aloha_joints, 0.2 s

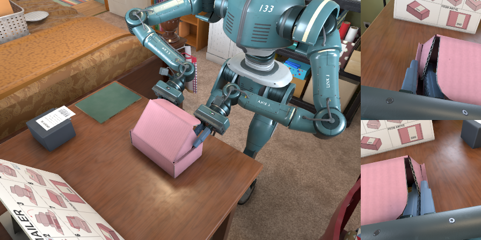R joints 78 33 -112 118 0 -83 107, 514 -103 97, 91 -1 -41, 1 -100 2, 2. L joints 47 35 -78 118 -11 -79 80, 515 96 95, 91 -2 -42, -3 -100 -2, 13. Torso joints 380. Base. Camera 969 447 724, -54 -49 -68, -67 74 0
[0.819, 0.606, -1.357, 2.051, -0.197, -1.387, 1.396, 0.12, 1.355, 0.579, -1.951, 2.063, -0.002, -1.455, 1.862, 0.02, 0.380, 0.000, 0.000, 0.000]

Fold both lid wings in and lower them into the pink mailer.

[0.818, 0.605, -1.359, 2.052, -0.201, -1.389, 1.394, 0.12, 1.355, 0.578, -1.951, 2.061, -0.001, -1.457, 1.861, 0.03, 0.379, 0.000, 0.000, 0.000]
